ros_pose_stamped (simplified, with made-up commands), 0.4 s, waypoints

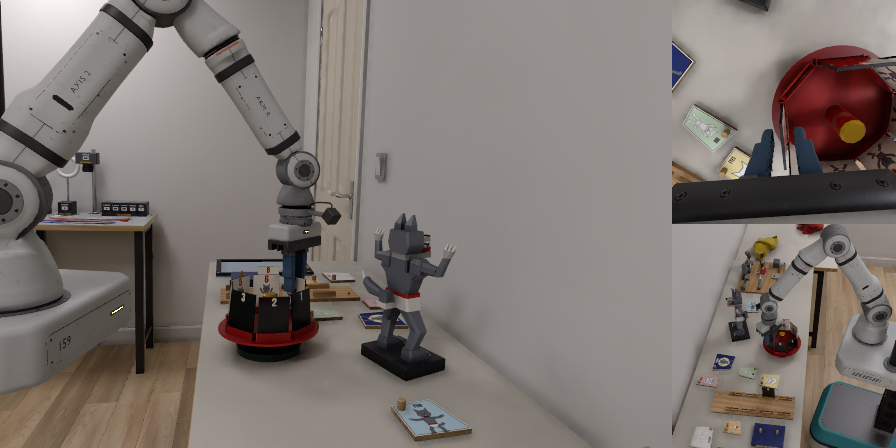R 478 207 110, 0 0 -100, -50 -86 0, 22. Camera 579 -691 351, -3 99 -13, 100 3 5
pose: {position: {x: 0.4781, y: 0.2075, z: 0.1096}, orientation: {x: -0.966, y: 0.260, z: -0.001, w: 0.001}}
gripper: {position: 0.0221}

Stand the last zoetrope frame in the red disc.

pose: {position: {x: 0.4700, y: 0.2268, z: 0.1555}, orientation: {x: -0.975, y: 0.222, z: -0.001, w: 0.001}}
